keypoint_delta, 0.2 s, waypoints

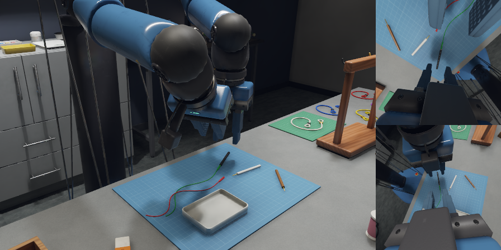R 46 249 578, 26 74 62, 92 0 -39, 23. L 87 308 675, 1 100 0, -92 1 39, 34. Base. Camera 1169, 0 39 92, 100 0 0

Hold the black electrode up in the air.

R500500500 L501503500 B500500500
